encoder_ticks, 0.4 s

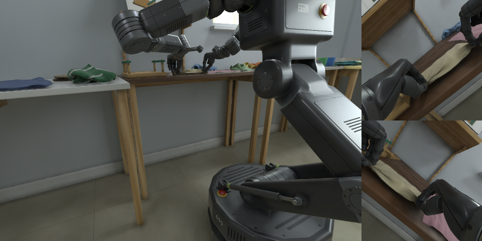R joints 114 5 -132 120 -163 81 -48, 494 33 808, 49 10 -87, 85 19 50, 0, tips 15 39 124, 24 44 123, 6 50 125, -10 43 56, -22 42 51. L joints 39 67 -52 132 2 -49 71, 496 222 807, 49 -11 -87, -85 17 -50, 0, tips 13 -33 124, 18 -48 125, 4 -47 125, -12 -48 122, -27 -50 109. Torso joints 187. Base. Camera -452 625 848, 87 -38 -32, -41 -91 -3
3345,2104,549,3408,188,2973,1503,0,15,39,124,24,44,123,6,50,125,-10,43,56,-22,42,51,2489,2810,1453,3545,2066,1488,2851,0,13,-33,124,18,-48,125,4,-47,125,-12,-48,122,-27,-50,109,187,0,0,2048

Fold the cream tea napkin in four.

3344,2104,550,3408,188,2974,1502,23,15,28,124,24,67,126,6,67,125,-10,42,63,-21,40,57,2490,2811,1453,3545,2066,1488,2851,22,15,-28,125,21,-67,125,4,-66,125,-12,-65,122,-27,-67,109,187,0,0,2048
